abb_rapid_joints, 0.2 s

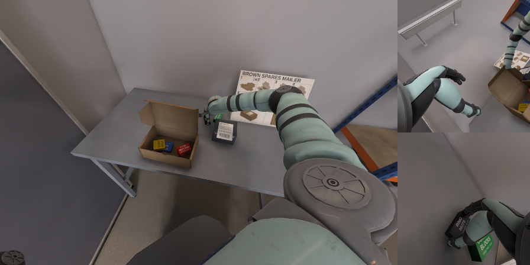R joints 72 66 -94 75 64 -45 86, 602 -414 17, -1 -3 -100, 93 -36 0, 61, tips 13 3 105, 17 76 106, 4 77 105. L joints 46 19 36 115 131 -129 25, 452 223 367, 31 -65 -70, -32 62 -72, 65, tips 12 0 105, 18 -78 105, 4 -78 105. Torso joints 265. Base. Head -30 43. Camera 118 -42 571, 56 -37 -75, -50 -86 5
T_ROB_R: MoveAbsJ [72.4,65.5,-94.3,75.0,64.4,-44.7,86.0], vmax, fine, tool0;
T_ROB_R: g_MoveTo 61.2;
T_ROB_R: Set_thumb [12.6,2.6,104.7];
T_ROB_R: Set_index [17.4,76.2,105.9];
T_ROB_R: Set_middle [3.7,76.6,105.3];
T_ROB_L: MoveAbsJ [46.3,18.6,36.4,115.2,131.0,-128.7,24.7], vmax, fine, tool0;
T_ROB_L: g_MoveTo 65.1;
T_ROB_L: Set_thumb [12.5,-0.5,104.6];
T_ROB_L: Set_index [17.7,-78.1,105.4];
T_ROB_L: Set_middle [3.6,-78.3,105.2];
Set_torso [265.3];
Set_base [0.0,0.0,0.0];
Set_head [-30.2,43.2];

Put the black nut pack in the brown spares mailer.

T_ROB_R: MoveAbsJ [73.2,66.4,-94.1,76.0,65.3,-45.6,85.6], vmax, fine, tool0;
T_ROB_R: g_MoveTo 61.0;
T_ROB_R: Set_index [17.4,74.4,105.4];
T_ROB_R: Set_middle [3.7,76.6,105.1];
T_ROB_L: g_MoveTo 65.0;
T_ROB_L: Set_thumb [12.6,-0.4,104.6];
T_ROB_L: Set_index [17.8,-78.6,105.4];
T_ROB_L: Set_middle [3.6,-78.8,105.2];
Set_base [-0.2,0.1,0.0];
